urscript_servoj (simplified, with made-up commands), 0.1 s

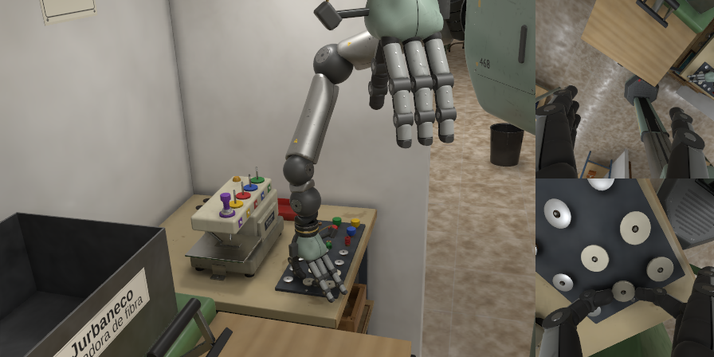R joints 65 42 -123 82 -39 -12 9, 431 -314 8, 0 0 -100, -52 86 0, 27, tips 0 -24 129, 23 100 131, 0 21 131, -23 100 131. L joints -17 140 38 113 -78 47 -128, 442 301 623, 0 0 -100, 0 -100 0, 126, tips 0 76 145, 23 -74 147, 0 -74 147, -23 -74 147. Torso joints 923. Base. Camera 678 895 803, -12 -92 -37, -99 16 -7
right: servoj([1.1419, 0.7387, -2.1393, 1.4361, -0.6798, -0.2112, 0.1530])
right: rq_move(201)
right: set_thumb([0.000, -0.024, 0.129])
right: set_index([0.023, 0.100, 0.131])
right: set_middle([0.000, 0.021, 0.131])
right: set_ring([-0.023, 0.100, 0.131])
left: servoj([-0.2985, 2.4372, 0.6711, 1.9636, -1.3676, 0.8204, -2.2269])
left: rq_move(0)
left: set_thumb([0.000, 0.076, 0.145])
left: set_index([0.023, -0.074, 0.147])
left: set_middle([0.000, -0.074, 0.147])
left: set_ring([-0.023, -0.074, 0.147])
set_torso([0.923])
set_base([0.000, 0.000, 0.0000])

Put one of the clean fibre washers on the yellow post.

right: rq_move(214)
right: set_thumb([0.000, -0.021, 0.129])
right: set_index([0.023, 0.103, 0.129])
right: set_middle([0.000, 0.016, 0.131])
right: set_ring([-0.023, 0.103, 0.129])
set_base([0.000, 0.000, 0.0001])
